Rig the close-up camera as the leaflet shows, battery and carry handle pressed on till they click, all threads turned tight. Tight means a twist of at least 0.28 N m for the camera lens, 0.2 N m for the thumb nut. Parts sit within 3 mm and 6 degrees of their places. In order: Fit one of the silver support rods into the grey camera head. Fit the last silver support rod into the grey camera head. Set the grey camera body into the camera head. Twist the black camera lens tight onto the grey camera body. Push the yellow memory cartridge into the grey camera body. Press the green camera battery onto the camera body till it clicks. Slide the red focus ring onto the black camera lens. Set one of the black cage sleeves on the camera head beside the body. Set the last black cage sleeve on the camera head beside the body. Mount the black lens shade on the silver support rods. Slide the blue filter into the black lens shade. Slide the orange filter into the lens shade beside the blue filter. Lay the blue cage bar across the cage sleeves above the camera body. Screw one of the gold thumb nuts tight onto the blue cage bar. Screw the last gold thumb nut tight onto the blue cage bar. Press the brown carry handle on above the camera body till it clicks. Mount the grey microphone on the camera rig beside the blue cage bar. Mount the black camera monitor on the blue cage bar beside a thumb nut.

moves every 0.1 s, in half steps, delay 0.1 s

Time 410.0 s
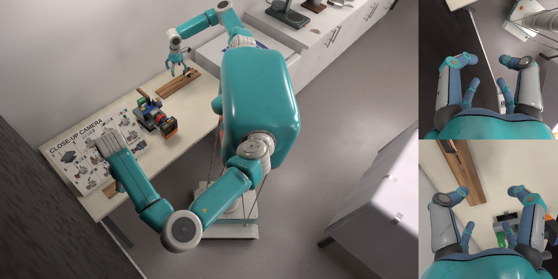C556 R460761555500600501475501403087t500450623i550500624m500550623r450500623e524680569 L435700346500600500529500596053t500533623i533500623m500467623r467500623e483665295

R533530595501476499500
R532534594501478499500
R530538593501480499500
R530546587500482500500
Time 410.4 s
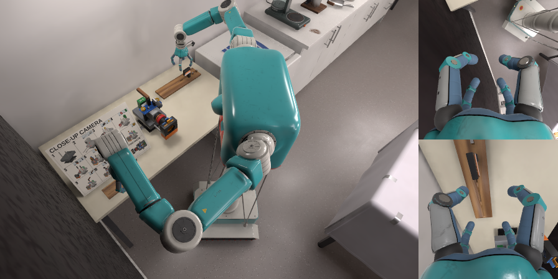C556 R467769576501600501491502400087t500450623i550500624m500550623r450500623e529679569 L435700346500600500529500596053t500533623i533500623m500467623r467500623e483665295

R527552576500484500500
R519556549501490501500e491540495
R509550522503494500500
R502528507
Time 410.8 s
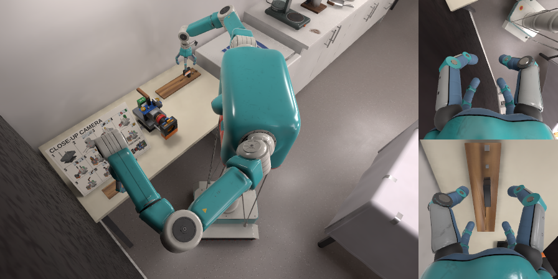C556 R472780590501600501501501400087t500450623i550500624m500550623r450500623e529687569 L436700346500600500529500596053t500533623i533500623m500467623r467500623e483665295

R501508501
hold
hold
R503518500t500509500i493500500m500492500r508500500
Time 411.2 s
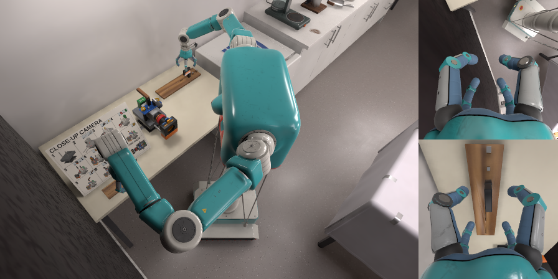C556 R472783590501600502502502400087t500450623i550500624m500550623r450500623e528690568 L436700346500600500529500596053t500533623i533500623m500467623r467500623e483665295

R503538500499502501500t500512500i489500500m500489500r512500500
R501546499t500511500i489500500m500489500r511500500
R501538501t500512500i488500500m500488500r512500500
R500522500t500505500i489500500m500495500r505500500
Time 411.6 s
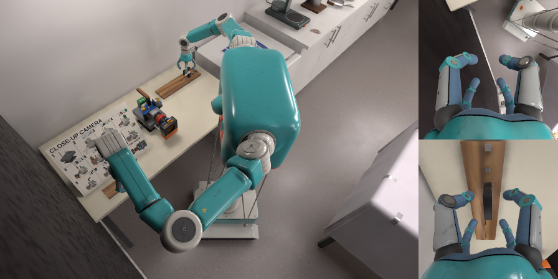C556 R472792590501600501501501400061t500463624i539500624m500538624r462500624e527697566 L435700346500600500529500596053t500533623i533500623m500467623r467500623e483665295

Rt500506500i494500500m500494500r506500500
Rt500505499i495500499m500494499r505500499
Rt500514495i484500494m500482494r518500494
Rt500505500i494500500m500494500r506500500
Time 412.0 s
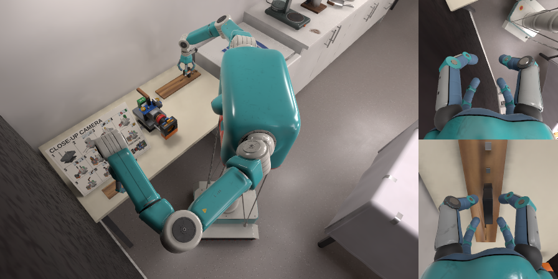C556 R472793590501600502501502400042t500473622i528500622m500528622r472500622e526698566 L435700346500600500529500596053t500533623i533500623m500467623r467500623e483665295

Rt500503501i497500501m500497501r503500501
Rt500500502i500500502m500500502r500500502
Rt500504501i497500501m500497501r503500501
Rt500505500i496500500m500496500r504500500
Rt500505500i495500500m500495500r505500500
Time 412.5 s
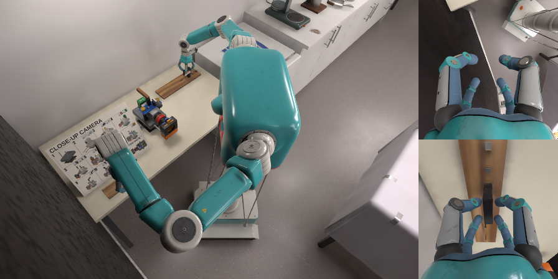C556 R472793590501600502501502400034t500476623i524500623m500524623r476500623e526698566 L435700346500600500529500596053t500533623i533500623m500467623r467500623e483665295

Rt500505500i495500500m500495500r505500500
Rt500505500i495500500m500495500r505500500
Rt500500499i497500500m500495500r505500500
Rt500504498i495500498m500496498r504500498
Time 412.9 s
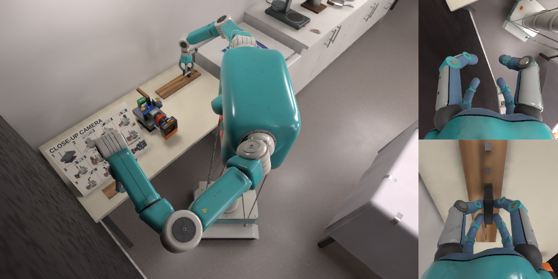C556 R472792590501600502501502400025t500481623i519500624m500519624r481500624e526697566 L436700346500600500529500596053t500533623i533500623m500467623r467500623e483665295

Rt500520488i473500483m500473483r526500483
Rt500533476i458500462m500458462r541500462
Rt500537465i454500446m500455446r545500447
Rt500536466i455500447m500455447r545500448
Rt500535467
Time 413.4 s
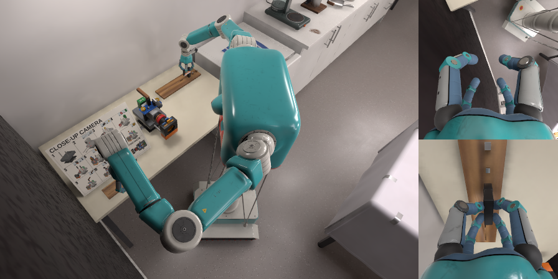C556 R472793590501600501501501400018t500485621i517500622m500517622r484500622e526698566 L436700346500600500529500596053t500533623i533500623m500467623r467500623e483665295

Rt500535468
hold
R501492501
R501474501
R501450501
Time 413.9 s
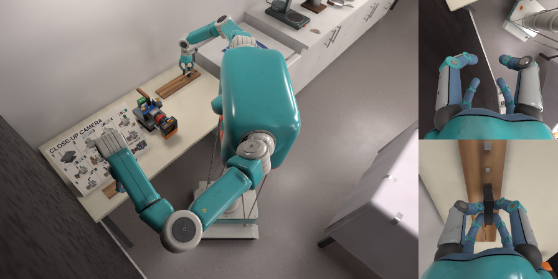C556 R472792590501600501501501400018t500485621i517500622m500517622r484500622e526697566 L435700346500600500529500596053t500533623i533500623m500467623r467500623e483665295

R501426501
R503410500
R503398500
R503392500t500534469
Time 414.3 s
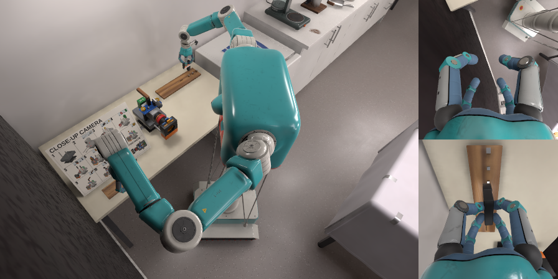C556 R472773590501600502501502400018t500486621i517500622m500517622r484500622e531682569 L435700346500600500529500596053t500533623i533500623m500467623r467500623e483665295

R501390499
R501388499
R501388499
R501390496
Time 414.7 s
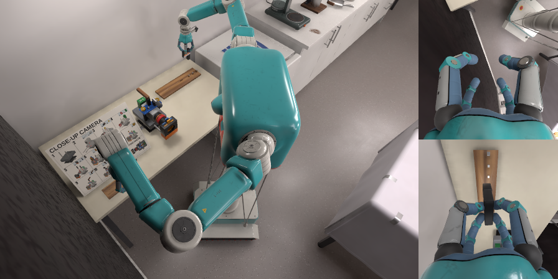C556 R472753590501600502501502400018t500486621i517500622m500517622r484500622e533668570 L435700346500600500529500596053t500533623i533500623m500467623r467500623e483665295

R497392486
R489398471
R476420444
R466446423
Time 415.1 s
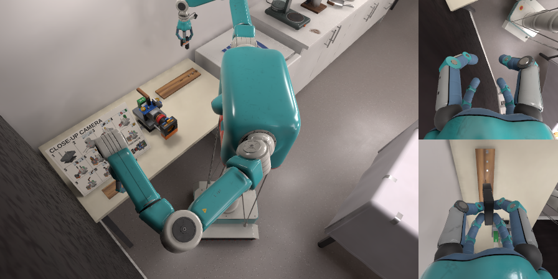C556 R470731585501600502500502400018t500486621i517500622m500517622r484500622e534651566 L436700346500600500529500596053t500533623i533500623m500467623r467500623e483665295

R458470410
R455488405
R454496403499500501500t500534471
R454496403e459576511
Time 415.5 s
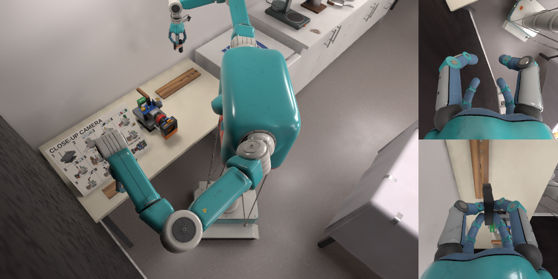C556 R460726563500600502500502400018t500486621i517500622m500517622r484500622e531660568 L436700346500600500529500596053t500533623i533500623m500467623r467500623e483665295

R455496402e445572503
R455498402e433568494
R455498402
R455498402
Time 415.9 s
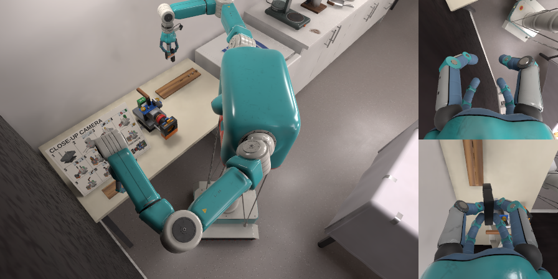C556 R451726545500600502500502400018t500486621i517500622m500517622r484500622e521671568 L436700346500600500529500596053t500533623i533500623m500467623r467500623e483665295

R455498402
R455496402497502500500
R455496402
R455498402
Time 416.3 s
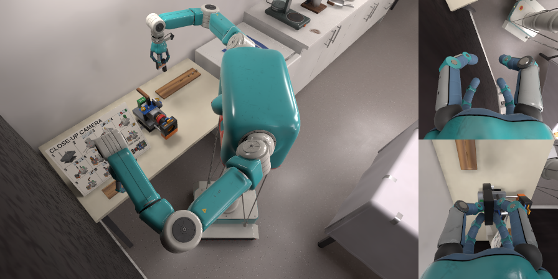C556 R441726524500600501499501400018t500486621i517500622m500517622r484500622e504682562 L435700346500600500529500596053t500533623i533500623m500467623r467500623e483665295

R455498402e418506447
R455498402e424500444
R457498403e426502438
R457506403i455501447m500455446r544501449e432498435
